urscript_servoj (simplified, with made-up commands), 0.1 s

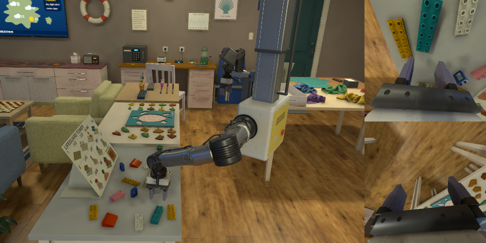R joints 107 74 -82 110 -76 111 -141, 420 -420 292, 0 0 -100, 0 100 0, 94. L joints 55 115 -78 119 93 -65 -61, 236 592 66, 0 0 -100, 91 41 0, 48. Torso joints 279. Base. Camera -439 1446 832, 51 -78 -36, -83 -56 2
right: servoj([1.8681, 1.2885, -1.4272, 1.9167, -1.3343, 1.9406, -2.4618])
right: rq_move(0)
left: servoj([0.9516, 1.9994, -1.3680, 2.0713, 1.6229, -1.1303, -1.0611])
left: rq_move(125)
set_torso([0.279])
set_base([0.000, 0.000, 0.0000])

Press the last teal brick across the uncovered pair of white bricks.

right: servoj([1.8680, 1.2877, -1.4274, 1.9159, -1.3351, 1.9408, -2.4620])
left: servoj([0.9500, 2.0375, -1.4267, 1.9849, 1.6645, -1.0831, -1.2158])
